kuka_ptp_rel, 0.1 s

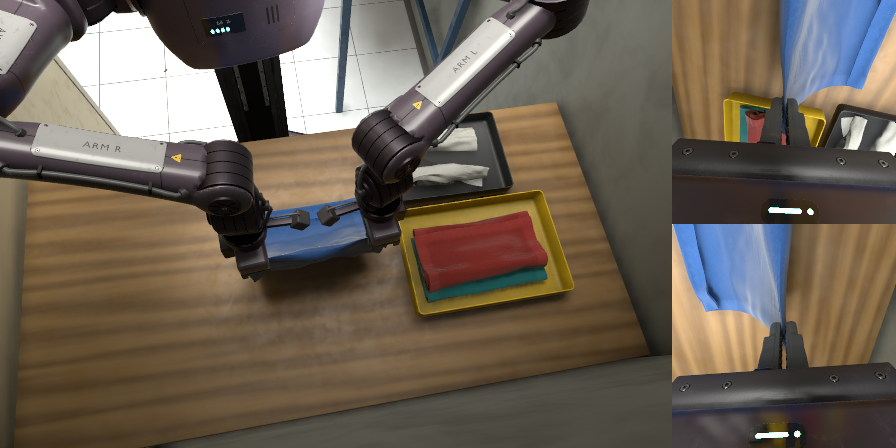R joints 106 27 -112 108 -71 4 82, 460 -90 207, 10 -1 -100, 99 -6 10, 4. L joints 106 33 -113 107 -71 3 70, 476 123 208, 10 0 -99, -99 5 -10, 4. Torso joints 805. Base. Camera 693 -45 1012, -30 13 -94, 30 95 3

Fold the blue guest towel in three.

R: PTP_REL {A1 2.15, A2 -0.13, A3 0.24, A4 -0.55, A5 -0.55, A6 1.19, A7 -0.08}
R: GRIP(0.0)
L: PTP_REL {A1 3.21, A2 -0.28, A3 -1.08, A4 0.25, A5 0.69, A6 1.28, A7 0.28}
L: GRIP(0.0)
